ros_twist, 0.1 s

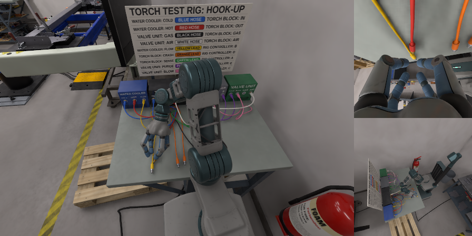R 355 228 69, -61 27 -74, -77 -44 47, 34, tips 0 -27 157, 26 0 157, 0 26 157, -26 0 157. Base. Head -6 49. Camera 18 155 687, 66 -7 -75, -10 -100 0

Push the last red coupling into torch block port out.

twist: {linear: {x: 0.026, y: -0.015, z: -0.038}, angular: {x: 0.01, y: 0.17, z: 0.35}}
gripper: {position: 0.033}
thumb: {thumb_x: 0.000, thumb_y: 0.000, thumb_z: 0.000}
index: {index_x: 0.000, index_y: 0.000, index_z: 0.000}
middle: {middle_x: 0.000, middle_y: 0.000, middle_z: 0.000}
ring: {ring_x: 0.000, ring_y: 0.000, ring_z: 0.000}
cmd_vel: {linear: {x: 0.000, y: 0.000}, angular: {z: 0.00}}
head: {pan: 0.00, tilt: 0.00}
